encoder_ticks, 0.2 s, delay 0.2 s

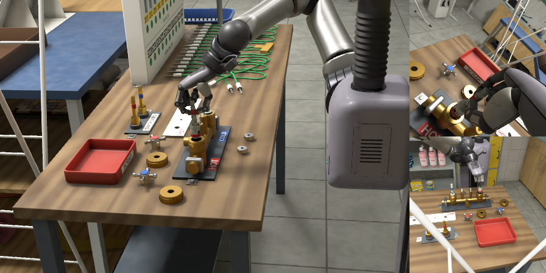R joints 155 52 48 129 -83 -54 71, 429 -72 936, -1 21 -98, 100 7 0, 1, tips 15 29 91, 15 48 93, 5 38 53, -8 36 47. Torso joints 595. Base. Camera 168 1147 1495, 17 -88 -44, -99 -16 -6
3817,2638,2598,3512,1106,1436,2861,1,15,29,91,15,48,93,5,38,53,-8,36,47,595,0,0,2048

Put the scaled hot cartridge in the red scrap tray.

3715,2555,2618,3309,1152,1461,2752,0,19,54,71,22,23,69,5,38,53,-8,36,47,595,0,0,2048
